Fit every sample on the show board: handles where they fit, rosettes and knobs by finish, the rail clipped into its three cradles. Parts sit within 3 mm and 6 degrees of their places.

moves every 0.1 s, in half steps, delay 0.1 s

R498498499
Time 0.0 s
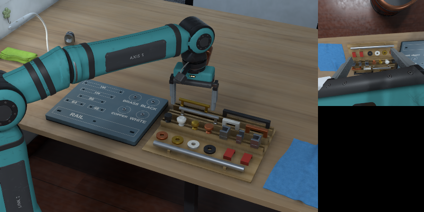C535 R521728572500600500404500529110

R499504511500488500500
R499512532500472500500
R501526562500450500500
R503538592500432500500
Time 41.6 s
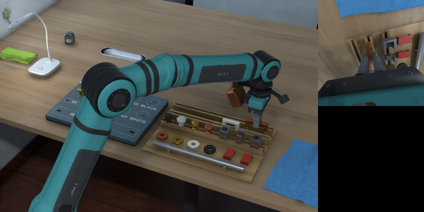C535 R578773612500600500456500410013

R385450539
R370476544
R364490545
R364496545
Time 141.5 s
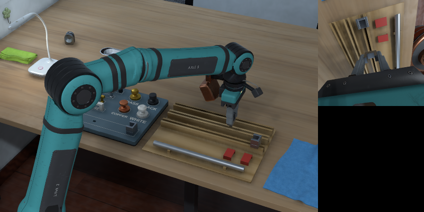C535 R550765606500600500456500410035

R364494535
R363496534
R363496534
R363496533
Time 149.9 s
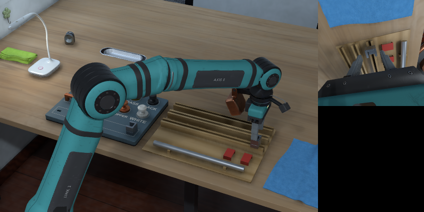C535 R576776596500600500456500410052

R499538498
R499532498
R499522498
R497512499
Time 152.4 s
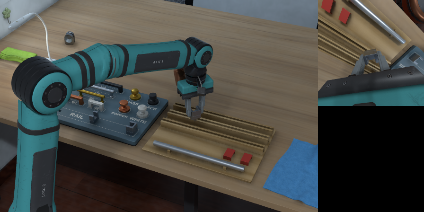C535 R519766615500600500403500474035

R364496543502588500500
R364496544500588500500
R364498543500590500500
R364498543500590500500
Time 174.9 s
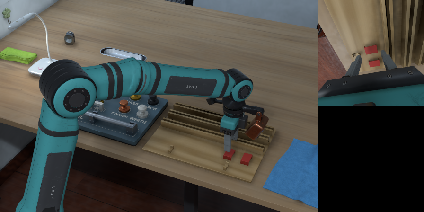C535 R554781590500600500544500590057

hold
hold
R497496499
R496496500
hold
R496496500
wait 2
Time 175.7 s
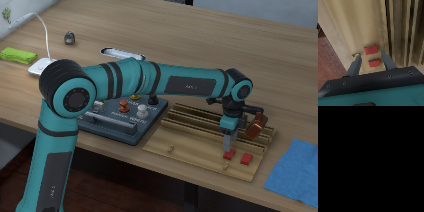C535 R554781590500600500544500590057

R498512501
R499530503
R499548503
R498554501
R497546499
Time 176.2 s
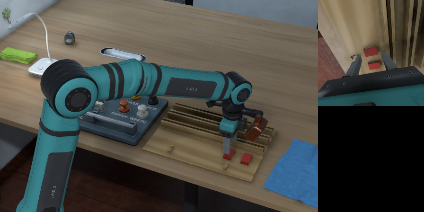C535 R554786590500600500544500590057

R497532499
R499516498
R499508498
hold
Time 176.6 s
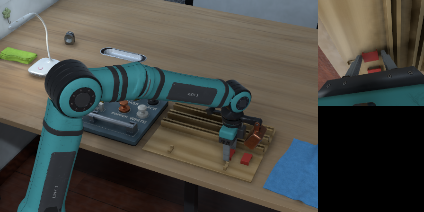C535 R554792590500600500544500590057

hold
hold
R497496499500500500460
R497496499500500500460
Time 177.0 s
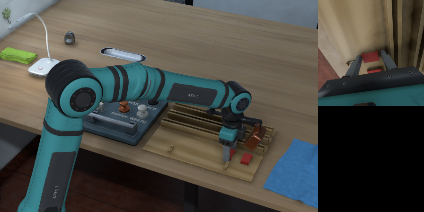C535 R554793590500600500544500590045

R497496499500500500460
R497496499500500500490
R497486499500500500490
R497466499500500500490
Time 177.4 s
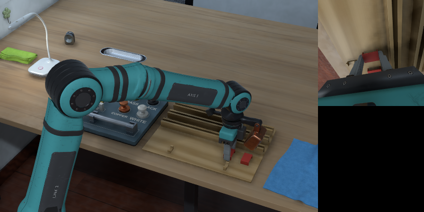C535 R554792590500600500544500590042

R490438503
R473412509
R445410520
R412430534502500499500
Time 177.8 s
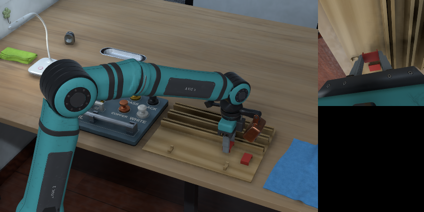C535 R548779592500600500544500590042

R389460546
R377482549502500499500
R373492551
R371496550502500499500
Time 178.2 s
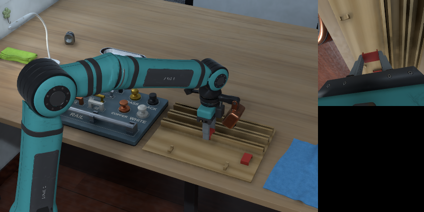C535 R531776600501600500544499590042

R369498551504500500500
R369498551
R370498553504500500500
R370498553504500500500
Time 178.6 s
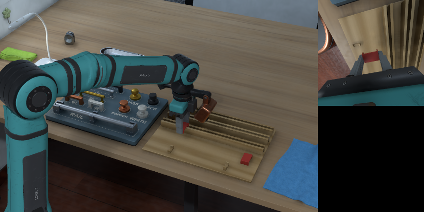C535 R510776608502600502544498590042

R370498553
R372498552504500500500
R372498552504500498500
R370498553
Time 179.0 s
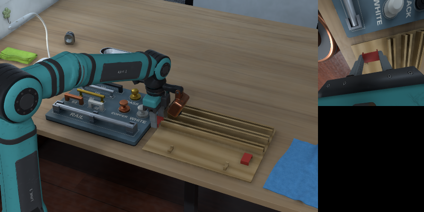C535 R488776617503600504544496590042

R370498553504498500500
R370498553504500500500
R372498552506500499500
R370498552
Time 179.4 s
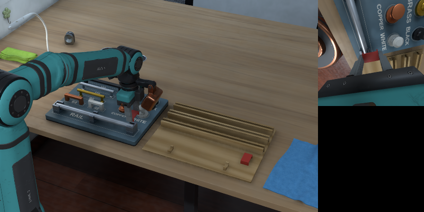C535 R467776626504600505544493590042

R370498553504500500500
R372496552504500500500
R372498552504500500500
R372498552504500500500
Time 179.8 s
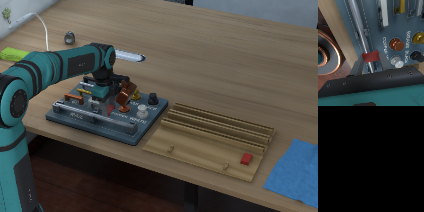C535 R445776635505600507544491589042

R370498553504498500500
R371498555
R376498552504500500500
R381498549
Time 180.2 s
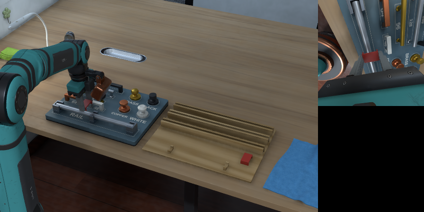C535 R424776644506599509544489589042

R392498544
R403500539503500501500
R420502533
R435502527503500501500
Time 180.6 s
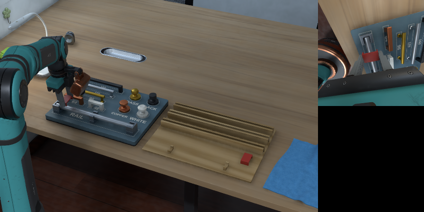C535 R407776651506599511544488589042

R454504520503500501500
R470508512
R485508505
hold
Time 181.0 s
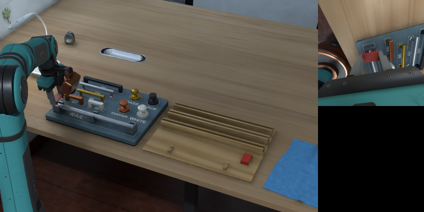C535 R401778654506599511544487589042

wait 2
R501498497
hold
R503498496
R505498496
hold
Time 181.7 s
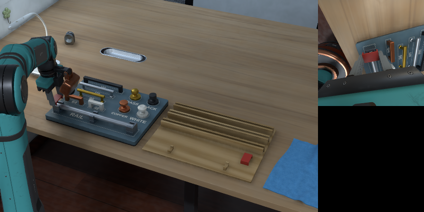C535 R401778654506599512544487589042

hold
hold
R502510499
R502518499500498500500
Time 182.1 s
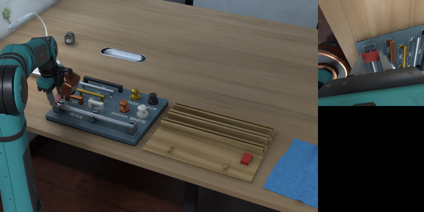C535 R401778653506599512544487589042

R504518503
R504510505498498501500
R504504503491500504500
R501506502482500509500
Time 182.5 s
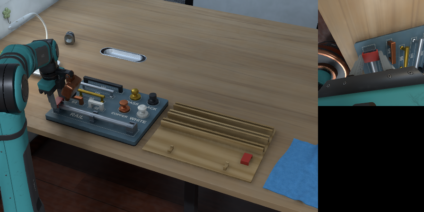C535 R402781654505600509543490590042

R499508498480500510500
R500510496484500508500
R500510496
R501512497
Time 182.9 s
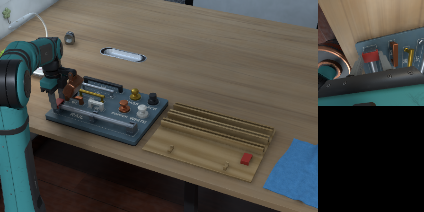C535 R401783654501600500544499590042

R501514497
R501518497
hold
hold
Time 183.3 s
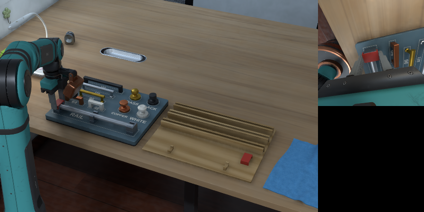C535 R401783654500600500544500590042

hold
R501508497
R501500497
R501496497
R501494497500500500500
R501492497
hold
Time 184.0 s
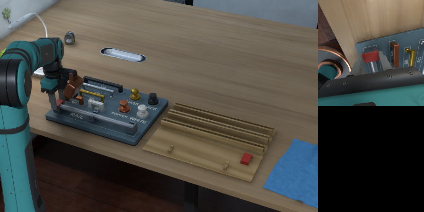C535 R401783654500600500544500590042

hold
hold
hold
R501502497
R501506497500500500513
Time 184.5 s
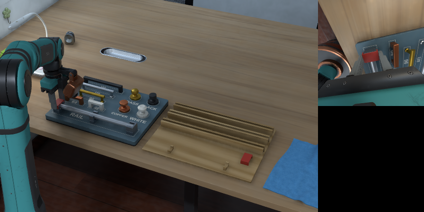C535 R401783654500600500544500590042

hold
R501502497
hold
R501494497
R503476496
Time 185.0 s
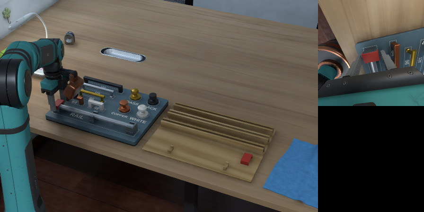C535 R401784654500600500544500590055

R511454495
R544444481500500500503
R580448464
R612464451
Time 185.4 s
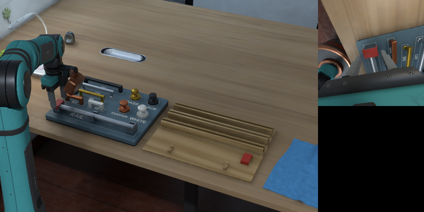C535 R407777652500600500544500590058

R626478444
R633492440
R635496439
R635498439
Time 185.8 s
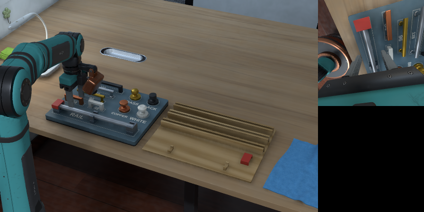C535 R429774642499600500543500590058

R636498441
R635500439
R635498439
R633498440
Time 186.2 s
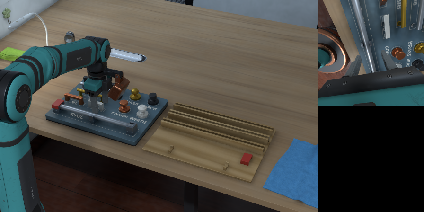C535 R448774634499600500543500590058

R634498442
R634498442
R636500441
R635498439
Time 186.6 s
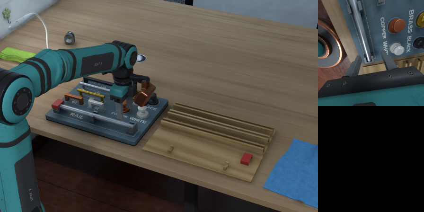C535 R471774624499600500544500590058

R635498439
R635498439
R633500440
R633500440
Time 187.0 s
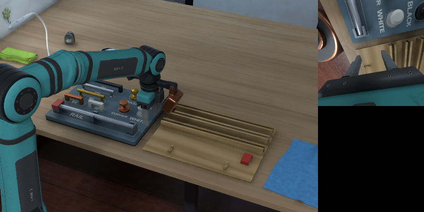C535 R493774615499600500543500590058

R633498440
R636498441
R634498442
R634498442
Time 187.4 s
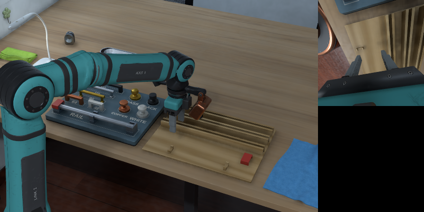C535 R519774604499600500544500590058

R634498442
R633500440
R633498440
R630498442
